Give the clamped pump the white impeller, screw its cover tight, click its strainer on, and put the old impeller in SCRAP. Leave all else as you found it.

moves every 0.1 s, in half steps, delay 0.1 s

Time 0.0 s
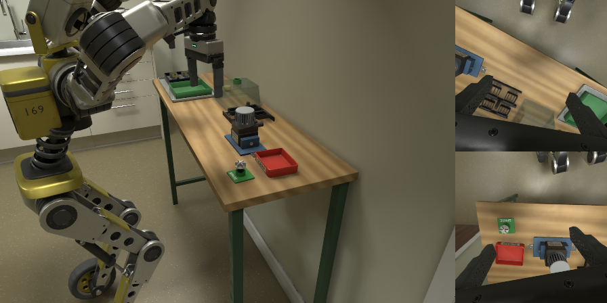C528 R485566455500600500443500582110e452525392 L459554531500600500442500582110e395512562

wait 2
R501500498500504500500
R500500494502510501500
R502502488502518501500
R501502484504524501500
R502502482504532501500
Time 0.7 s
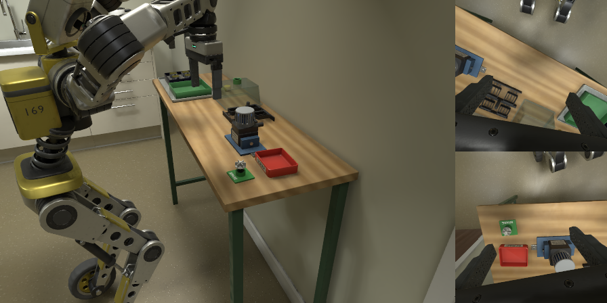C528 R485566453500600501451499587110e452526390 L459554530500600500442500582110e395512562

R500504479506538502500
R499508477505542504500
R499510477506546506500e488526477
R499512477508552507500
R499512479508556509500
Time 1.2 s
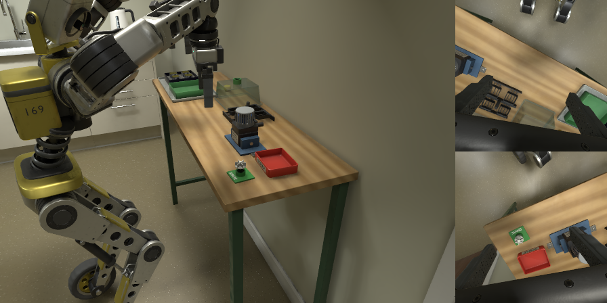C528 R485568447498600507487492599110e450532385 L459554531500600500442500582110e395512562

R497516482507558511500e495538482
R496518486506560513500e501544484
R497520491506560514500e505548485
R495522496505562516500e508546490
R495522503505562518500e512546495
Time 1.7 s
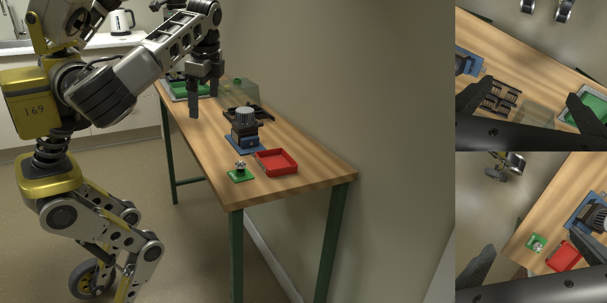C528 R484572443493598517541488590110e449543380 L459554530500600500442500582110e395512562

R495520509502560520500e517548499
R495520515500560521500e523544506
R493518521498558520500e529544509
R494514523494556517500e530538512
R495512528493554517500e532528519
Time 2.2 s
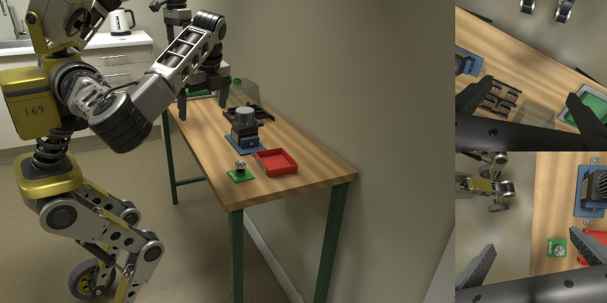C528 R483578447487596523584499555110e454556380 L459554530500600500442500582110e395512562

R495508530491552516500
R495504530489550515500
R495502530486550510500e535510528 Le500500500
R495500530485548508500e531502529
R494494532484552505500e532494531
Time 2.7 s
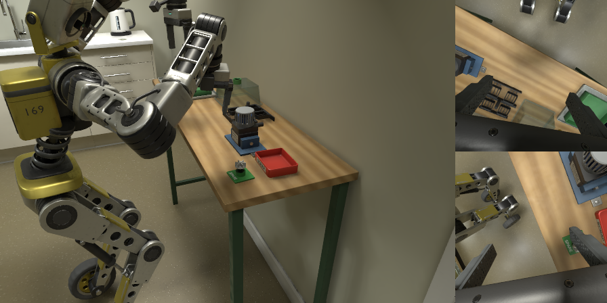C528 R482579454485597520598513513110e462562386 L459554531500600500442500582110e395512562

R495492530482548503500e530488531 Le499498502
R497492522483542501500e524484529
R496490518486540498500e519482525
R497490516487538496500e517478525
R498490514487536496500e516480522
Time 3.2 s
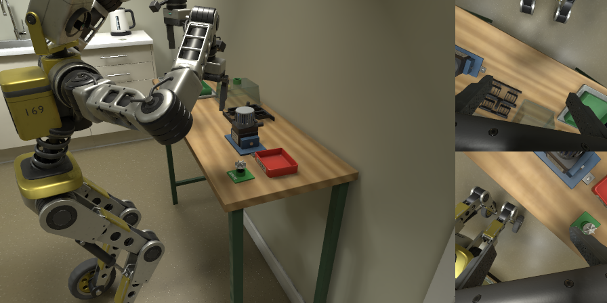C528 R480577461490599510595512470110e470559394 L459555531500600500442500582110e395512562

R500490513487532494500e515482519
R501490509490528492500e510480516
R500490506492524493500e506480513
R499492504494520494500e503482509
R499494504495516496500
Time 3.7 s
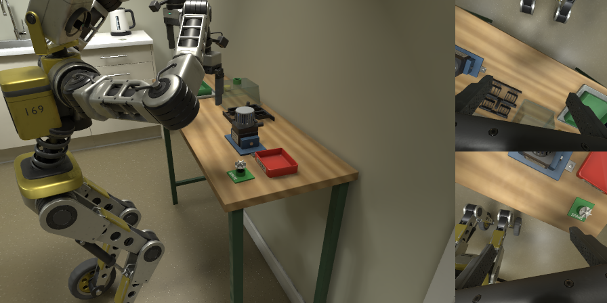C528 R480574463498600502583503445110e473553399 L459554530500600500442500582110e396512562

R499496502497510497500
R500498500499506497500
hold
hold
hold
B503500494
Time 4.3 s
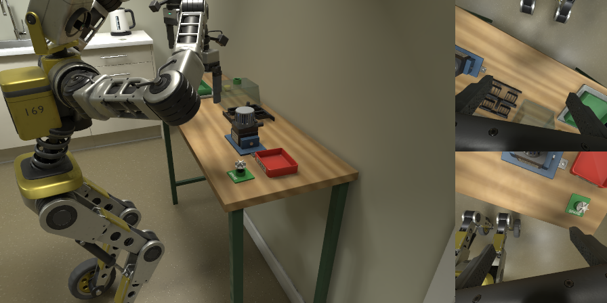C528 R480574464500600500579500439110e473551400 L459554531500600500442500582110e396512562

B507500484
B513500472
L503500499 B518499460
B522499450
B526499441
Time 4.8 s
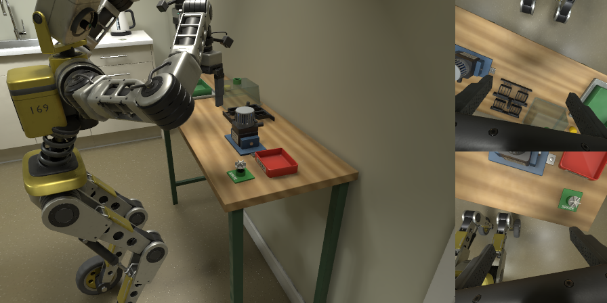C528 R483574457500600500573500432110e471552395 L469554525500600500450500587110e406512563

R501500498 B529498434
B532498428
B534498424
L501500498 B535498421
R498500499 B536497420
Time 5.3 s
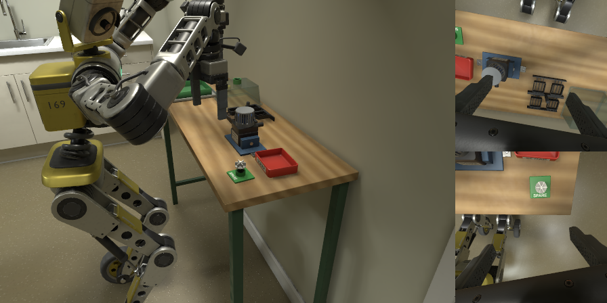C528 R488574437500600500553500415110e461552380 L491554506500600500474500597110e439512559

B535497422
B533497425
B531498429
R500500500 B528498435
B525499444
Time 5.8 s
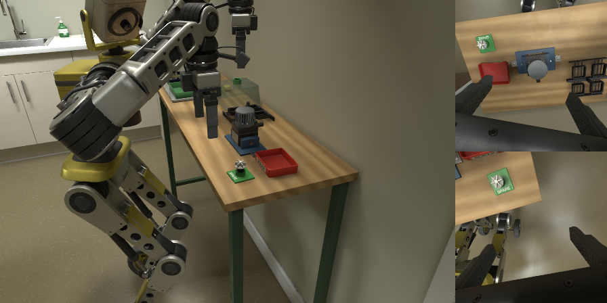C528 R487574414500600500528500404110e445552367 L510554480500600500502500600110e474512545

B521499454
L499500502 B516500464
R501500503 B511500474
B506500486
L499500504
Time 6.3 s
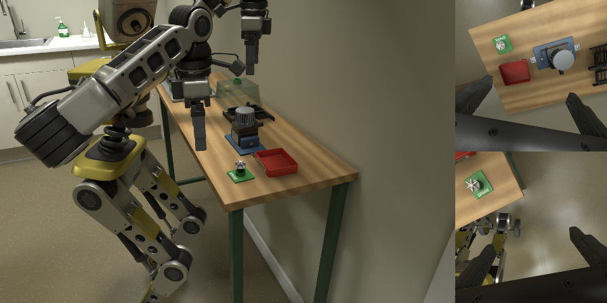C528 R484574403500600500514500401110e434552362 L516554465500600500516500599110e492512533

hold
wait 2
L501500498
hold
hold
R505502516500506500500 L501506515500500500497
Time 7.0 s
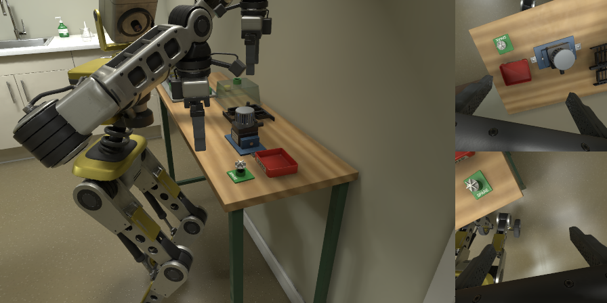C528 R484574403500600500514500401110e434552362 L516554465500600500516500599110e493512532

R512504535500512500496 L505514535500500500490
R521508564500522500500 L511526564
R527510585500530500497 L512534586500500500493e510504587
R533512599500534500500 L514540599e504508598
R533512605500536500497 L515540604500500500492e501516601
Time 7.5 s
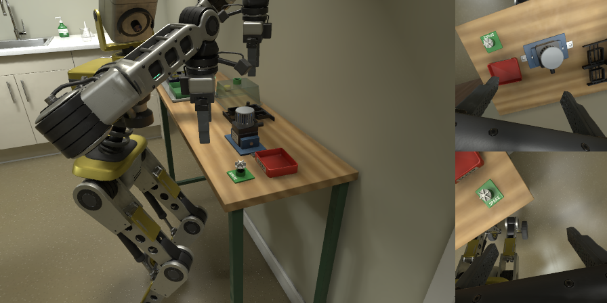C528 R488575415500600500499500400103e444548365 L518559477500600500516500599093e495513545

R535512606500538500500 L514542606e498524598
R535512606502540501496 L514542606500500500492e492528596
R535512606502540501500 L514542606e487532592
R535512606500538500497 L514542606502500501492e482536589
R536512608501538498500 L514542606e479540586
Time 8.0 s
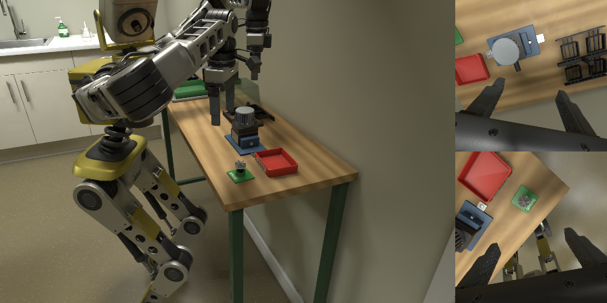C528 R497579443499600500465500406096e467539380 L521571505500600499517501599077e493519572

R534512608501538498497 L515540604500500500494e474542580
R535512606501538498500 L514540599e470542574
R536512604500538500497 L513536590502500501497
R533512599502536501500 L509528568
R529512591503532499500 L506518546
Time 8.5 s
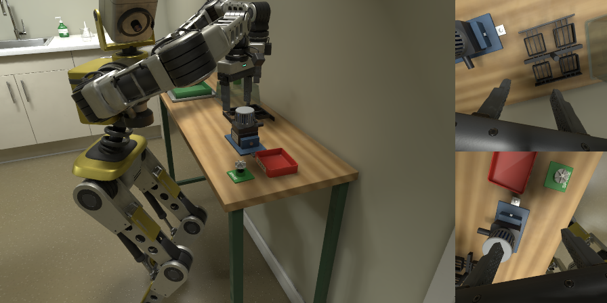C528 R507582472500600499435499424087e483534405 L525581532500600500517500599060e486530593

R522508568501524498500 L503508522
R515504545501516498500
R508502521
hold
R500500500500500500500
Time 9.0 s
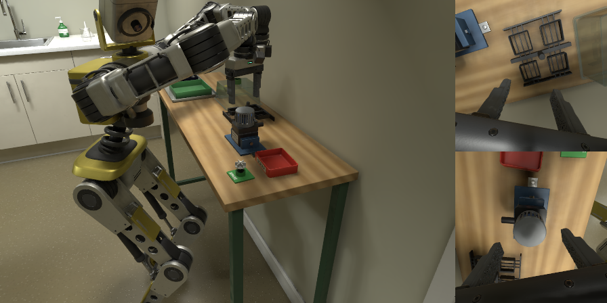C528 R512584488500600500421500438087e488533420 L526584538500600500517500599060e484534597

hold
R501502498
R503514499
R503528499
R502542501
R500552500
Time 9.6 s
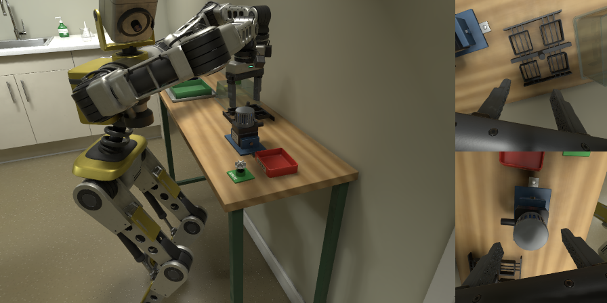C528 R512588488500600500421500438087e489534420 L526584538500600500517500599060e484533597

R500554500
R500550500
R500540500
R500528500
R500514500
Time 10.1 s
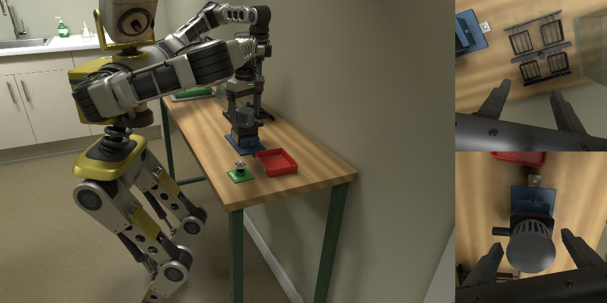C528 R512601488500600500421500438087e491540419 L526584538500600500517500599060e484533597

hold
hold
R500500500502500501460
R500500500502500501460
R500500500500500500460
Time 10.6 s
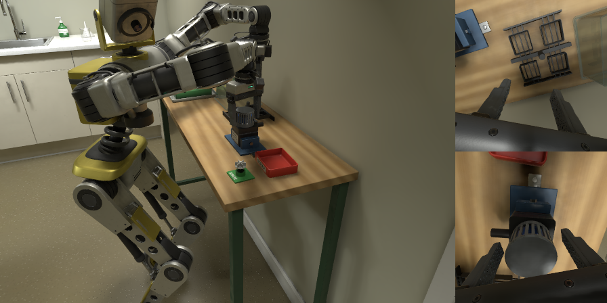C528 R512602488500600500421500438073e491541419 L526584538500600500517500599060e484533597

R500500500500500500460
R500500500500500500490
R500500500498500499490
R500500500500500500490
hold
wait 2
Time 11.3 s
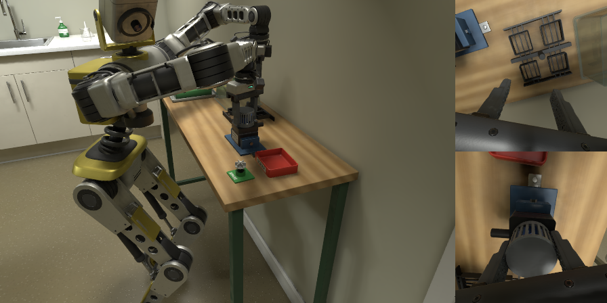C528 R512602488500600500421500438058e491541419 L526584538500600500517500599060e484533597

hold
R500482500
R500460500
R497436497500498500500
R491426489500490500500
R471452465500466500500
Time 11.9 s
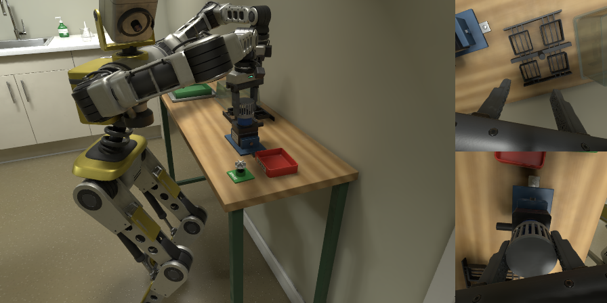C528 R512592488500600501422500437058e490537419 L526584538500600500517500599060e484533597

R450492440500440500500
R439526423500426500500
R437546423500424500500
R445564436498434499500
R457576450497450501500e483538448
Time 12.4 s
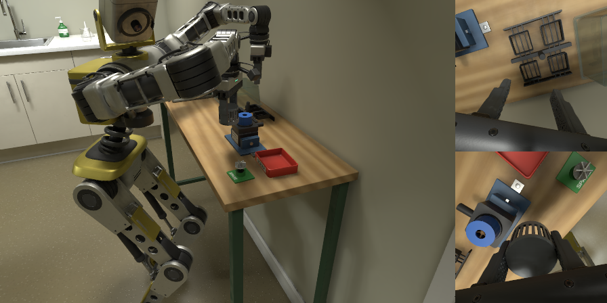C528 R498595471501600501468501405058e484540402 L526584538500600500517500599060e484533597

R476582471499472502500
R491580489500488500500
R499570497500496500500
R500560500
R500544500
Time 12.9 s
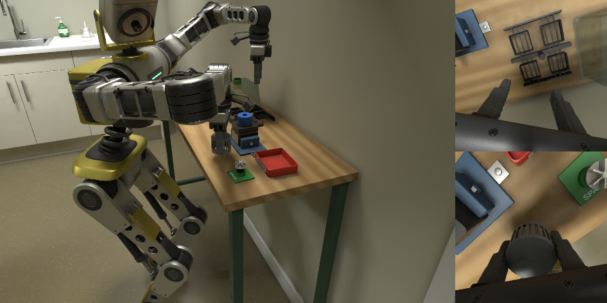C528 R494615465500600500487500401058e483550395 L526584538500600500517500599060e484534597

R500528500
R499512502
hold
hold
R500502500500500500520
hold
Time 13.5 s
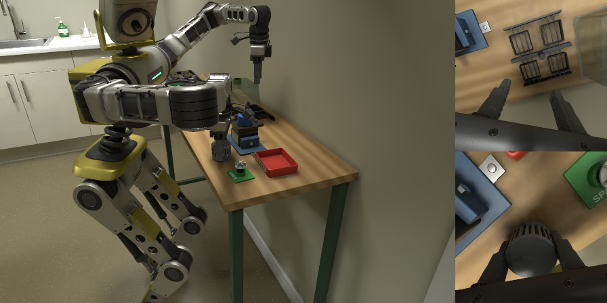C528 R494620466500600500487500401058e484554395 L526584538500600500517500599060e484534597

hold
hold
R500496500
R500482500
R500462500
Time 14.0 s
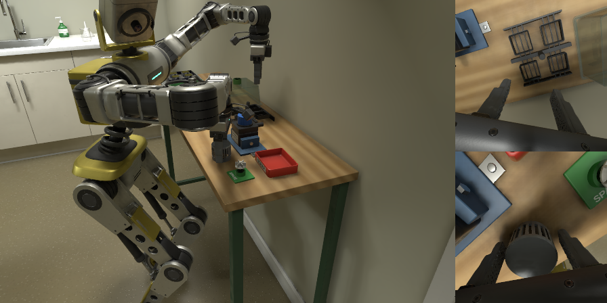C528 R494620466500600500487500401078e484554395 L526584538500600500517500599060e484534597

R500438500
R502420501500502500500
R508412507500512500500
R515412518500526500496
R528424536500550500500e506448540
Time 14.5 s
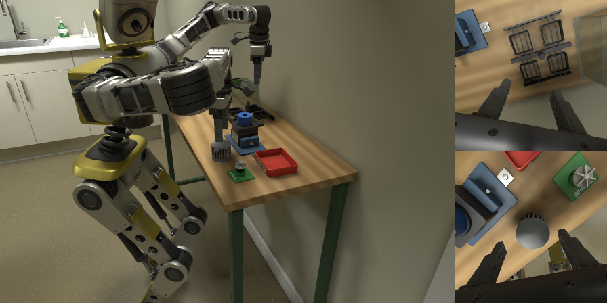C528 R495601467500600500481500402078e482546395 L526584538500600500517500599060e484534597

R542442552500572500496e513450557
R553464563500590500500
R556482568500598500500
R554504566500596500500
R549522558500586500500
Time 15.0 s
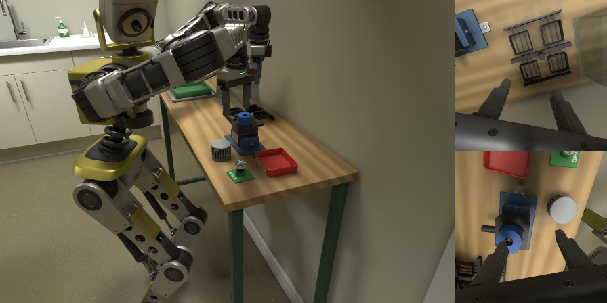C528 R507589482500600500420500440071e486534410 L526584538500600500517500599060e484534596

R531544535500554500500
R512560514501520498497
R502554501
R499536497503500499460
R500518500502500501460
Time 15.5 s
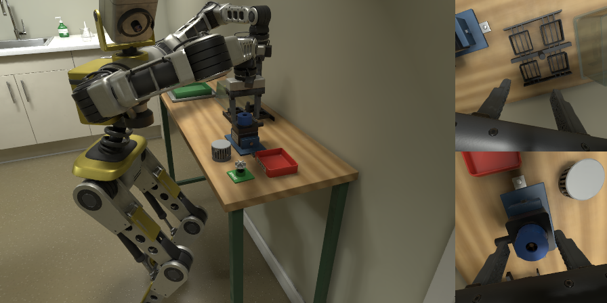C528 R512601488500600500405500469053e490537420 L526584538500600500517500599060e484534596

R500510500500500500460
R500510500500500500490
R500510500500500500490
R500510500500500500490
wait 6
R500508500500484500500
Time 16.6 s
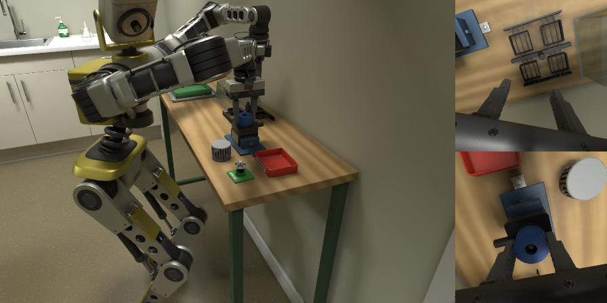C528 R512601488500600500405500469045e490538420 L526584538500600500517500599060e484534597

R500506500500462500500
R500506500500428500500
R500506500500400500500
R500506500500388500500
R500506500500386500500
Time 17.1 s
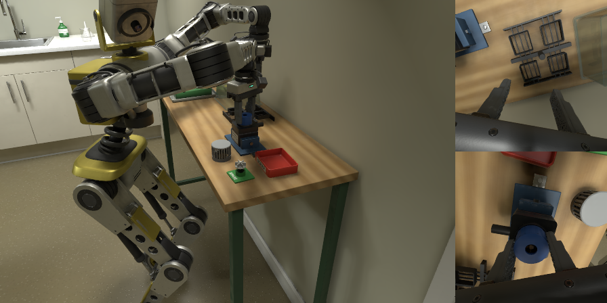C528 R512601488500600500436500424045e491541419 L526584538500600500517500599060e484534597

R500506500500384500500
R500506500500384500500
R500506500500386500500
R501506498500386500500
R501506498500386500500
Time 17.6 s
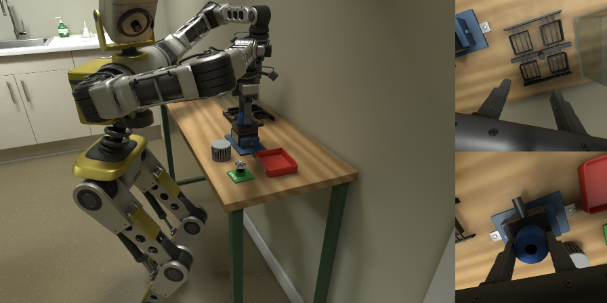C528 R512601488500600500532500405045e492546419 L526584538500600500517500599060e484534597

R501506498500386500500
R501506498500386500500
R501506498500384500500
R501506498500384500500e501510496
R501506498500386500500
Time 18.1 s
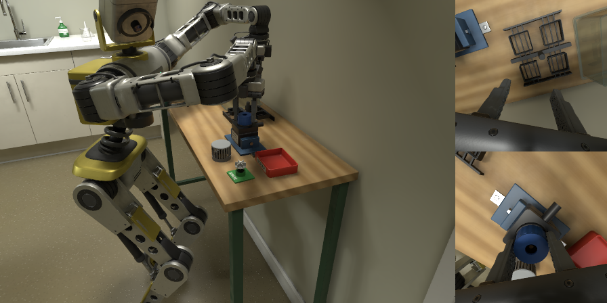C528 R512601488500600500598500479045e493550419 L526584538500600500517500599060e484534597

R501508498500386500500
R501508498500386500500
R501508498500386500500
R501508498500386500500
R503508499500386500500
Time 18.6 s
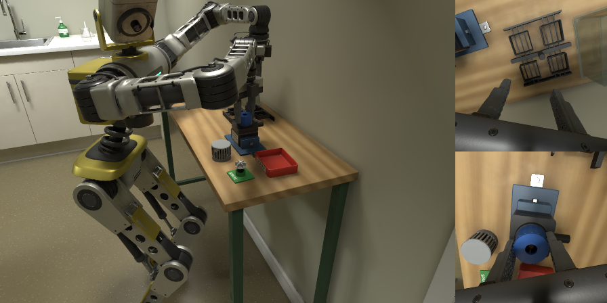C528 R512601488500600500569500573045e494552419 L526584538500600500517500599060e484533597

R503508499500384500500
R503508499500386500500
R503508499500386500500
R503508499500386500500
R503508499500388500500
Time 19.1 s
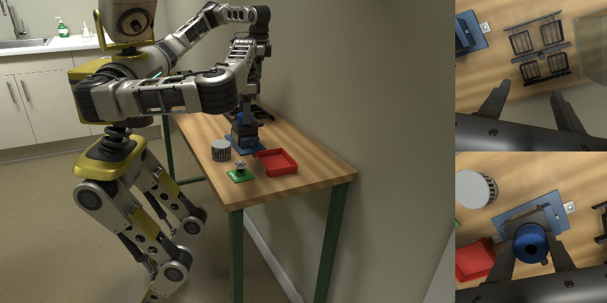C528 R512601488500600500473500596045e494555419 L526584538500600500517500599060e484534597

R503508499500406500500
R503508499500428500500
R503508499500460500500
hold
R502510501500496500500
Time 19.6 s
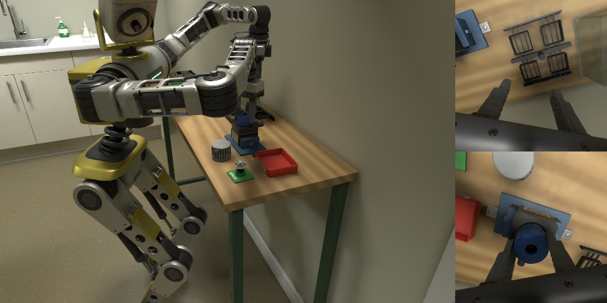C528 R512601488500600500422500562045e494556419 L526584538500600500517500599060e484534597

hold
hold
R502510501500500500514
hold
hold
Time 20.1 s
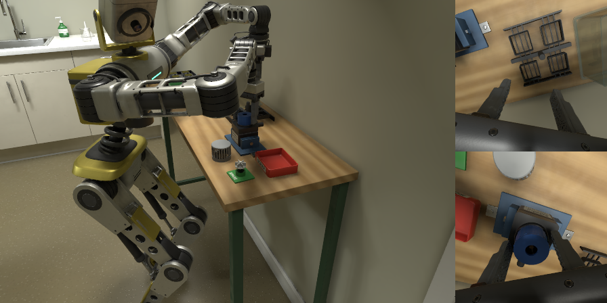C528 R512602488500600500421500562059e494556419 L526584538500600500517500599060e484534597

hold
R501498498500504500500
R501498498500534500500
R500498500500570500500
R500500500500592500500
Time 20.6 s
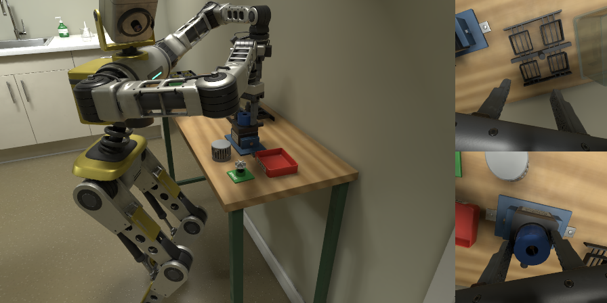C528 R512602488500600500433500574059e494557419 L526584538500600500517500599060e484533597

R500500500500604500500
R500500500500608500500e498486499
R500500500500608500500
R500500500502608501500
R500502500502610501500
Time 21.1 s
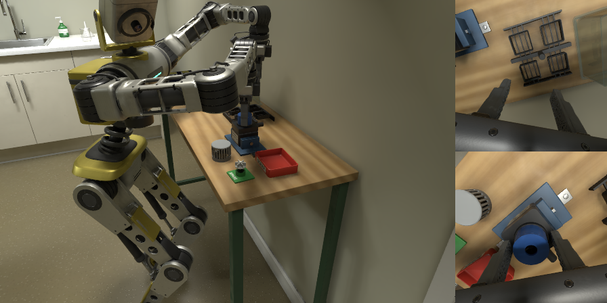C528 R512602488500600500521500598059e494554419 L526584538500600500517500599060e484534597

R500502500500610500500
R500500500500608500500
R500500500500608500500
R500500500500610500500
R500500500500610500500
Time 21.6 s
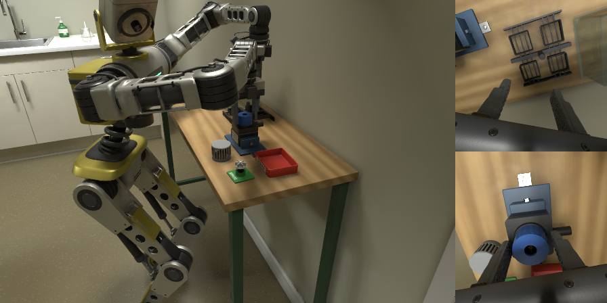C528 R512602488500600500594500535059e494552418 L526584538500600500517500599060e484534597

R500500500500608500500
R500500500500608500500
R500500500500610500500e496482499
R500500500500610500500
R500500500500606500500
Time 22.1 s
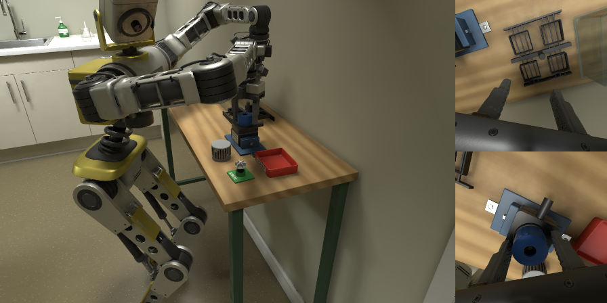C528 R512602488500600500580500440059e493549418 L526584538500600500517500599060e484534597

R500500500500588500500
R500500500500566500500
R500500500500536500500
R500500500500514500500
hold
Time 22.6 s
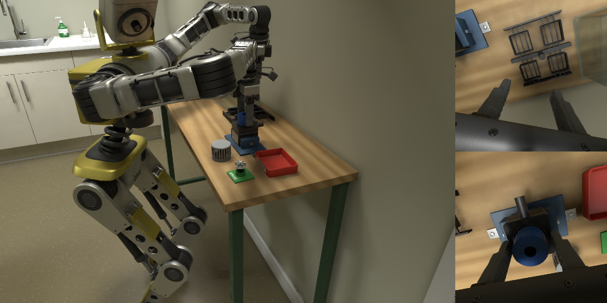C528 R512602488500600500531500405059e493546419 L526584538500600500517500599060e484534597

R500500500500500500460
R500500500500498500460
R500500500500498500460
R501500498500500500490
R501500498500498500490
R501498498500484500490
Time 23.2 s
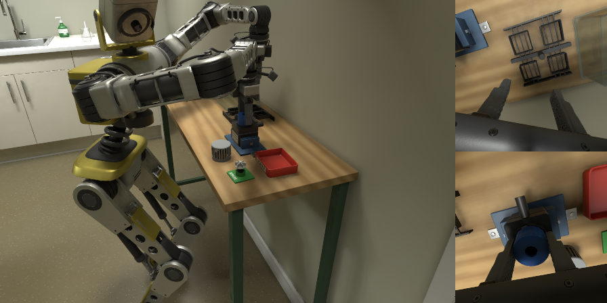C528 R512602488500600500531500405045e493546419 L526584538500600500517500599060e484534597

R501498498500464500500
R501496498500436500500
R501496498500412500500
R501498498500398500500
R501498498500396500500
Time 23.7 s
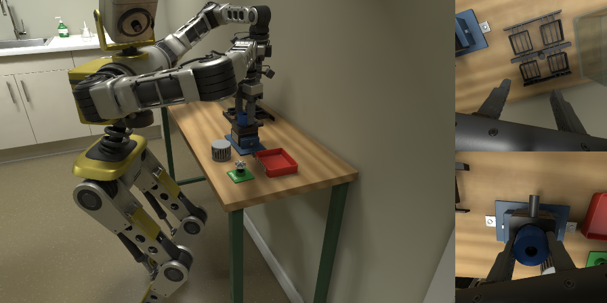C528 R512602488500600500568500427045e493548419 L526584538500600500517500599060e484534597

R501498498500396500500
R501498498500396500500
R501498498500396500500
R501498498500396500500
R501498498500396500500
